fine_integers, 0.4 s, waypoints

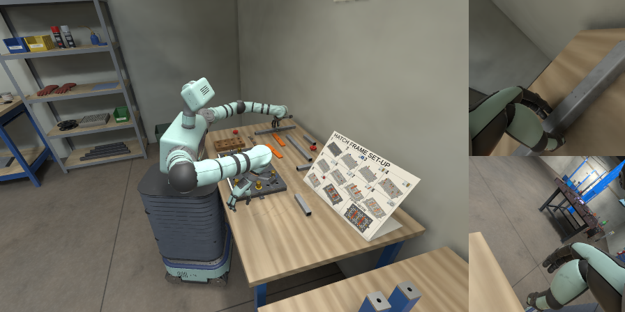R 361 -379 138, -1 0 -100, -82 -58 1, 45, tips 12 10 104, 18 68 105, 3 68 106. L 553 574 -9, 0 0 -100, 36 -93 0, 35, tips 13 -15 104, 18 -63 105, 3 -63 105. Base. Camera 428 -992 762, -11 83 -54, 99 9 -5
36088,-37854,13782,27856,-14444,-60,4546,1242,1031,10449,1783,6846,10528,320,6828,10567,55348,57381,-856,30874,5670,-80,3530,1310,-1521,10429,1787,-6304,10515,313,-6318,10531,0,0,0

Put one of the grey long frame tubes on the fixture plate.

36040,-37870,13792,27780,-14608,-16,4568,1240,968,10448,1784,6859,10527,325,6975,10568,55349,57387,-1445,30927,5480,-59,2292,1311,-2085,10430,1787,-5731,10514,315,-5523,10531,17,76,-5
